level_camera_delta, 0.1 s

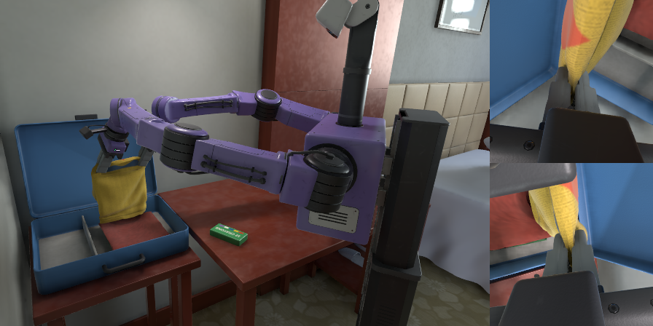R -331 342 998, -47 87 14, -53 -41 75, 8. L -435 342 924, -47 87 15, 52 41 -75, 8. Base. Camera 587, 1 32 95, 100 -4 0

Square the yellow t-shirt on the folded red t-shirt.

R498497503501500501496 L498497503501499502496 B500500500
